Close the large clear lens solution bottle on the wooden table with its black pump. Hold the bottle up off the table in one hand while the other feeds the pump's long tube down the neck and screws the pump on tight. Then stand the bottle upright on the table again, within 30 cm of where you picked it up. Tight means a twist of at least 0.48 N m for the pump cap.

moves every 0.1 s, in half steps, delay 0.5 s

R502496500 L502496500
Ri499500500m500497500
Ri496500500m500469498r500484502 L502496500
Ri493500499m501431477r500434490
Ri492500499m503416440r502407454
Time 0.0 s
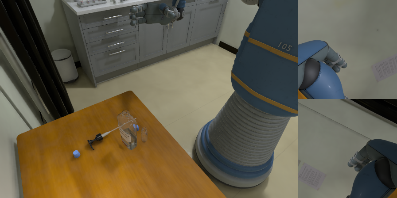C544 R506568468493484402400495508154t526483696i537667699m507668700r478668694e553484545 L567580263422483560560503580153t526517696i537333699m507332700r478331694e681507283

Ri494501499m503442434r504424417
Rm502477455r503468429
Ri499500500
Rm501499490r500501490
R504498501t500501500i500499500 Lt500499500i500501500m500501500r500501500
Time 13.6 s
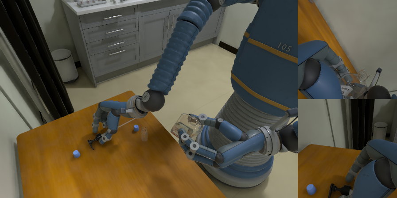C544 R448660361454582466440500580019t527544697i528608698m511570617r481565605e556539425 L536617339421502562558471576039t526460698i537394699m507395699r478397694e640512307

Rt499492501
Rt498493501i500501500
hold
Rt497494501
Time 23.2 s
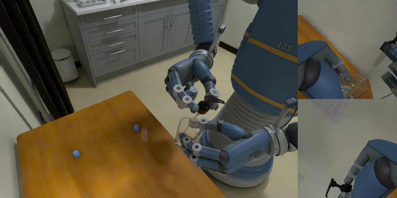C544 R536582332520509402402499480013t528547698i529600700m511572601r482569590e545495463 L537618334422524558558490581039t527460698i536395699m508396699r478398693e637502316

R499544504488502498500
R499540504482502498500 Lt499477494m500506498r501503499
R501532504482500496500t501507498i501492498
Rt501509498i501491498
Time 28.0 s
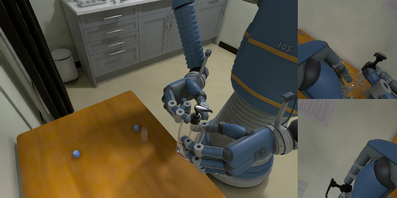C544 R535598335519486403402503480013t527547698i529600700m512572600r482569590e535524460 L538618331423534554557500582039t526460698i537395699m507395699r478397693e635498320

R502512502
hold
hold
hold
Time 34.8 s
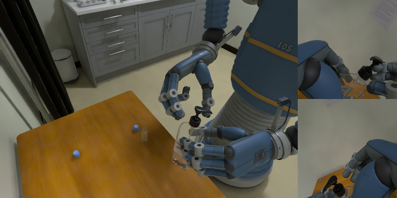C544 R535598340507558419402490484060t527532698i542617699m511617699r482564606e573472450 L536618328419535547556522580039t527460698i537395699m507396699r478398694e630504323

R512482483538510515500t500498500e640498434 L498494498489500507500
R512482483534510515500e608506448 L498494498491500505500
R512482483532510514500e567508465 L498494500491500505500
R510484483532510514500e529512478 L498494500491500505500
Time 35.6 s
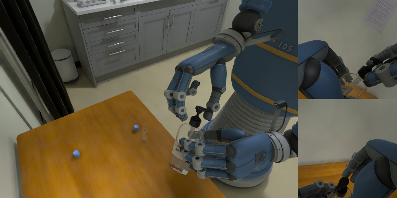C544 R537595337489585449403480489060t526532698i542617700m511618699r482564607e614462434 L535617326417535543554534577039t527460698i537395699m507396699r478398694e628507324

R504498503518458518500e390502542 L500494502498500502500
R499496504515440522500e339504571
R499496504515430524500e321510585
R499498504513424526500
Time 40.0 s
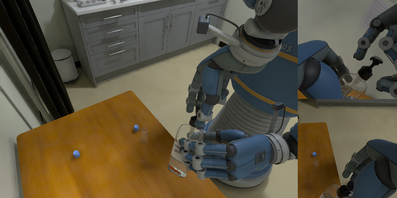C544 R538594335480592467508536593061t526532698i542618700m511618699r482564607e564505428 L534617325416534542553539575039t527460698i537395699m507396699r478398694e627508324

hold
hold
hold
R500500502t500505500i500495500m500495500
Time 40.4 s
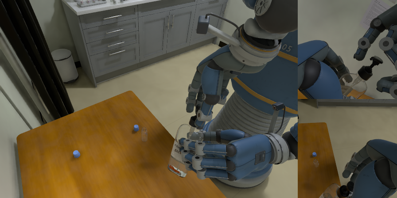C544 R538594335480592467508536593061t526532698i542618700m511618699r482564607e564504429 L534617325416534542553539575039t527460698i537395699m507396699r478398694e627508324

R498506500
R497512496t500505500i500495500m500495500
R495518493t500504500i500495500m500495500
R495518491t500504500i500495500m500495500
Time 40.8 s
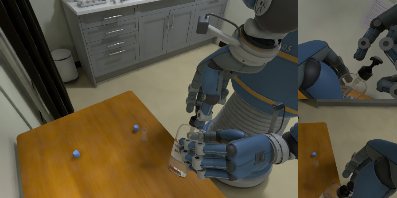C544 R538594335480592467508536593061t526532698i542618700m511618699r482564607e564505429 L534617325416534542553539575039t527460698i537395699m507396699r478398694e627508324

R495514493t500504500i500495500m500495500
Rt500504500i500495500m500495500
R500504500t500504500i500495500m500495500
Rt500504500i500495500m500495500
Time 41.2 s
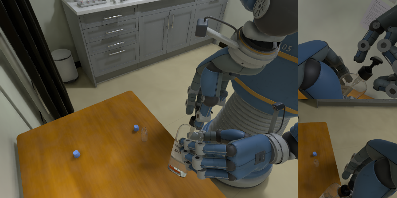C544 R537596334480592467508535593048t526537698i541611700m511611699r482564607e564506427 L534617325416534542553539575039t527460698i537395699m507396699r478398694e627508324

Rt500504500i500495500m500495500
Rt500505500i500495500m500495500
Rt500505500i500495500m500495500
Rt500505500i500495500m500495500
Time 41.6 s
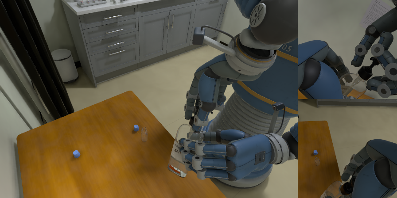C544 R537598332480592467508535593037t527542698i541604700m511605699r482564607e565508426 L534617325416534542553539575039t527460698i537395699m507396699r478398694e627508324

Rt499500500i500495500m500501500
Rt500505499i500498499m500498499r500500499
Rt501515496i499495498m500493497r500500496
Rt501519494i499493497m500491496r500500495
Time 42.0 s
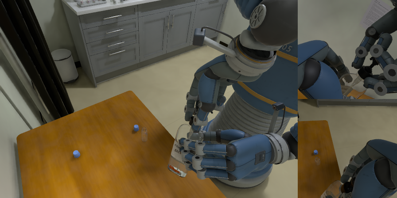C544 R537599332480592467508535593025t527548698i542598700m511599700r482564607e565508426 L534617325416534542553539575039t527460698i537395699m507396699r478398694e627508324

Rt501517495r500500495
Rt501517496i498492498m499491497r500500495
Ri498492498r500500495e497524492
Rt501518495r500501495e489536494
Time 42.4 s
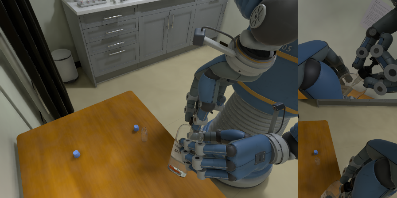C544 R537599332480592467508536593022t527549698i542596700m511598700r482565605e565508426 L534617325416534542553539575039t527460698i537395699m507395699r478398694e627508324

Re480550495
Rt501519495i499490497m500489496r500501496e481554493
Rt502522493i498489496m500488495r500501496e481558493
Rt502524493i498488496m499487495r500501497e482556496
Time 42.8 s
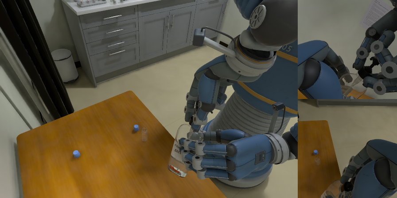C544 R537599332480592467508535593021t527550698i542596700m511598700r482565598e565508426 L534617325416534542553539575039t527460698i537395699m507395699r478398694e627508324

Rr500502498
R499500504498500500500e493538491 L501496504500496502500
R500500502497512496500m500488495r499502499e499536492 L501496504502492502500
R502500502491532489500 L501496506501488504500
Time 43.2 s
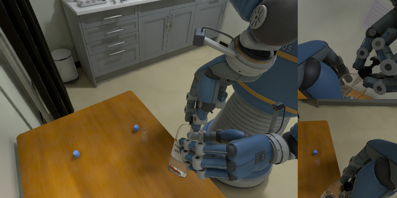C544 R537599332480592467508535593020t527550698i542595700m511598700r482566593e561514426 L534617325416534542553539575039t527460698i537395699m507396699r478398694e627508324

R499500504485564478500 L501496506503484506500
R499500504478596465500 L503496508503482508500
R499500504474620456500e460550529 L503496510505480509500
R499500504470632450500 L503498510505478509500
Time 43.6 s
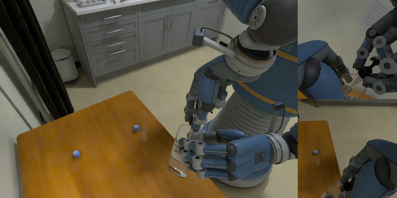C544 R537599332480592467508535593020t527551698i542595700m510597700r482568591e559517427 L534617325416534541553539576039t527460698i537395699m507396699r478398694e627508324

R499500504469636447500e413554593 L503496510505476511500
R499498504467638447500 L503496510505476511500
R499498504467638447500e393558651 L505496511505476511500
R501496504465638447500 L505494511505478511500m500507497r501503499
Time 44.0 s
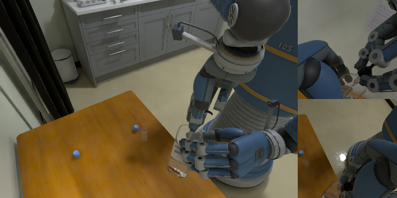C544 R537599332479592467550539577020t527551698i542595700m511597700r481569590e556523429 L534617325411530533543539581039t526460698i537395699m507395699r478397694e626511324

R501496504465632447500 L505494511505478511500
R501496504466624449500 L503494510505480511500
R501496504468614453500e448522644 L503494510503482508500
R502496502471596460500 L503494508503484508500
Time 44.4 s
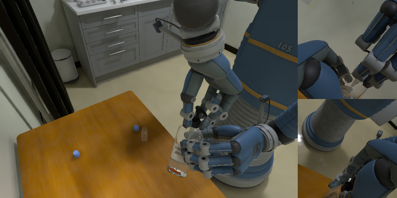C544 R536599332478592468594528516020t527551698i542595700m511597700r481569590e541528446 L534617325406525522531538587039t526460698i537394699m507395699r478397694e624516324

R502498502476580467500e478504588 L503494506501486506500
R502498502478568471500 L503494506501488506500
R504498501481564473500 L503494504501490506500
R504498501483554478500 L503496504501492506500
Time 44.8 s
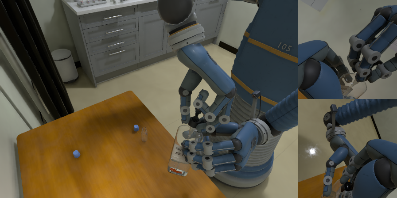C544 R536599333478592469586503448020t527551698i542595700m511597700r481569590e530530472 L534617326403521511518537591039t527460698i537394699m507395699r479397693e623521324

R506498501486544482500e513440512 L503494504501494504500
R504498501490534487500 L503494504501494504500
R504498501491530489500e519444490 L503494504
R504498501493528491500e518452484 L503494504501496504500
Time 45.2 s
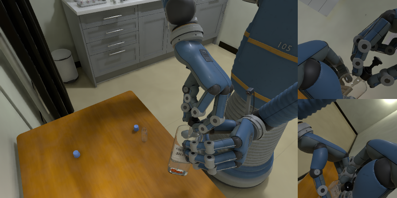C544 R536599333480592468556484419020t527551698i542595700m511597700r481569590e527525485 L534617326402518504511537592039t527460698i537394699m507395699r479398693e622523325

R506498503493528491500 L503494504501496504500
R506498501493528491500 L503494504501496504500
R506500503493528491500e490528501 L503496504501496504500
R506500501493528489500 L503496504499496504500
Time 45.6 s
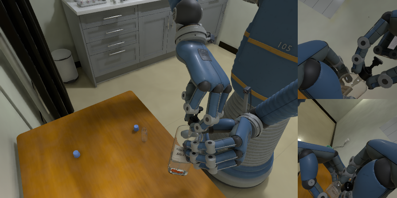C544 R536599333481592467534474410020t527551698i542595700m511597700r481569590e530513487 L534617326401517500507536593039t527460698i537394699m507395699r479398693e621525325

R504502501491532489500 L501496504499494504500
R504500501490546483500 L501496504501492504500
R502500500487562478500 L501496506503490506500
R500498498483576474500 L503494506503488506500
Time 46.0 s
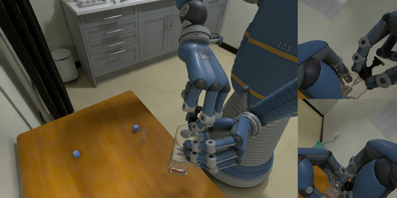C544 R536599333480592467519470406020t527551698i542595700m511598700r481569590e531510488 L534617326401516498504535594039t527460698i537394699m507395699r479398693e621526325

R500496498478588469500 L501494504503486506500
R500496498476600467500 L501494504503484508500
R500498498475610462500 L501496506503482508500
R500498498475618460500e523564370 L503496506505480509500
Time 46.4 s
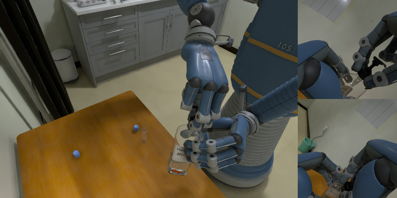C544 R537599333481593468496466406020t526551698i542595700m511598700r481569590e528521490 L534617326401514494500535594039t526460698i537395699m507395699r479397694e620528325

R500500498473624458500 L503496506505478509500
R502500500474630454500e550560335 L503496506505478509500
R504500501474634452500 L503496508505478511500
R504500503476636452500e575520328 L501496508505478511500e479530534
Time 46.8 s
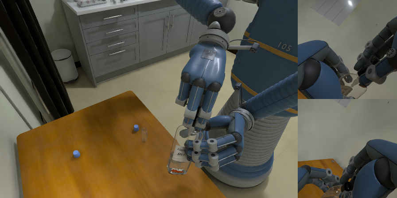C544 R537599333482592466446462425020t526551698i542595700m511598700r481569590e526535483 L534617326402511486491533594039t526460698i537395699m507395699r479397694e619532326

R506502503478636453500e584506338 L503498510505478511500e473518549
R505502505478638453500 L503498508505478511500e467508568
R505500505478636453500e586484372 L503494510505478511500e466504572
R507500505478630453500e579464393 L501494508505480509500e471500567
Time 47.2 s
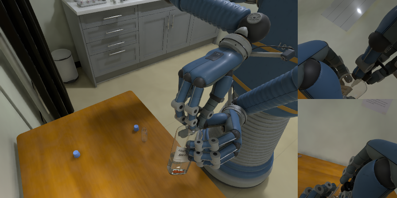C544 R536598332482592464405474481020t526551698i542595699m511597700r481569590e532543462 L534616326404508475478530593039t526460698i537395699m507395699r479397693e617537328

R503498504480622455500e570446414 L501494508503482506500e479502552
R504498503484594466500 L501492508503484506500e485504538
R502498502491558477500e535480462 L501494506501488504500e488506529
L501494504501492504500
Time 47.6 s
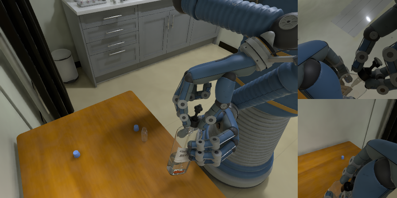C544 R536599332481592464414503552020t526550698i542595699m511597699r481569590e543545440 L534617326407504464466526590039t526460698i537395699m507395699r479397693e613539336

hold
Rt504524493
R504500503
hold
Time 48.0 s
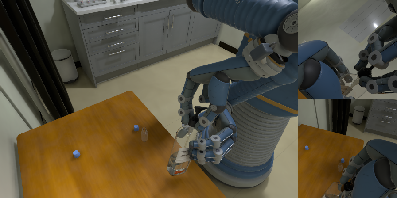C544 R536599332480592466457523587020t526550698i542595699m511597700r481569590e552538429 L534617327410502456457523587039t526460698i537395699m507395699r479397693e610539343

Lt503476495r500502500
hold
hold
hold
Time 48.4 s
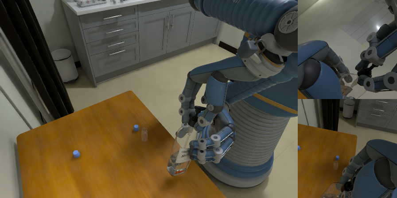C544 R536599332481592467461524589020t527550698i542595699m511597699r481569590e553537429 L534616327411501454455522587039t526460698i537395699m507395699r479397693e610540344

hold
Lr500503499
hold
hold
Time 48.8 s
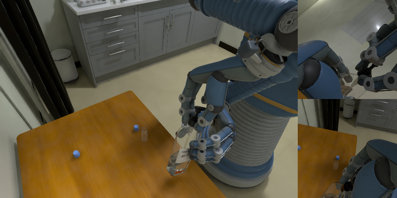C544 R536599332481592467461524589020t527550698i542595699m511597699r481569590e553537429 L534617327411501454455522587039t526460698i537395699m507395699r479397694e610539344

hold
hold
hold
hold
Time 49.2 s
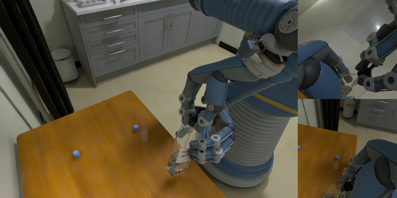C544 R536599332480592467460524589020t527550698i542595699m511597699r481569590e553537429 L534617327411501454455522587039t526460698i537395699m507396699r478397694e610539344

hold
hold
hold
hold
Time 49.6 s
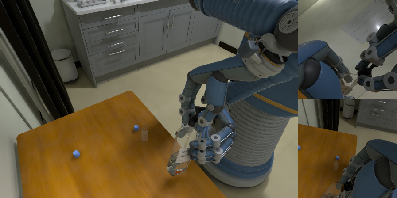C544 R536599332480592467460524589020t527550698i542595699m511597699r481569590e553537429 L534617327411501454455522587039t526460698i537395699m507396699r478397694e609539344

hold
hold
hold
hold
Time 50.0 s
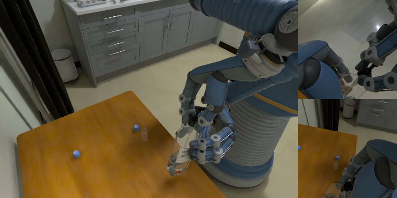C544 R536599332480592467460524589020t527550698i542595699m511597699r481569590e553537429 L534617327411501454455522587039t526460698i537395699m507396699r478397694e609539344

hold
hold
hold
hold
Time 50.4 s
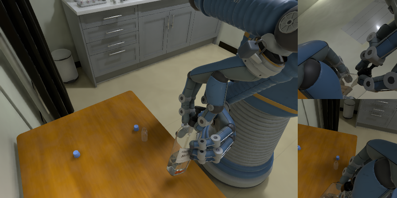C544 R536599332480592467460524589020t527550698i542595699m511597699r481569590e553537429 L534617327411501454455522587039t526460698i537395699m507396699r478397694e609539344

hold
hold
hold
hold
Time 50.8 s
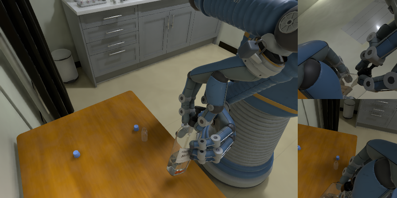C544 R536599332480592467460524589020t527550698i542595699m511597699r481569590e553537429 L534617327411501454455522587039t526460698i537395699m507396699r478397694e609539344

hold
hold
hold
hold
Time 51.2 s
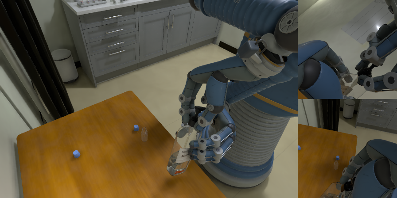C544 R536599332480592467460524589020t527550698i542595699m511597699r481569590e553537429 L534617327411501454455522587039t526460698i537395699m507396699r478397694e609539344

hold
hold
hold
hold
